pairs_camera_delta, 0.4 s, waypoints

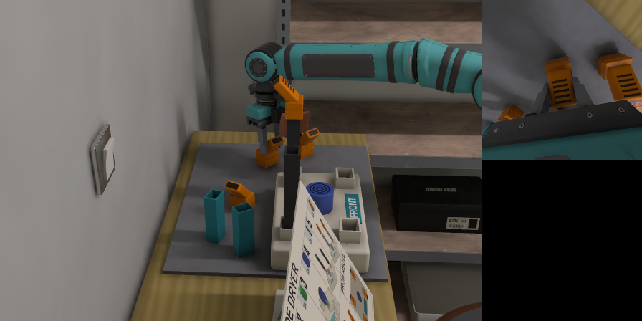R 79 -37 1700, 8 90 43, 78 -32 54, 41. Base. Camera 873, -2 -87 -49

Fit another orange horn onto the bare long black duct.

position x=-44 y=-114 z=-85 rotation rx=+0.6 ry=+23.7 rz=+13.1 grip=-6 | base forward=+0 left=+0 turn_left=+0.0
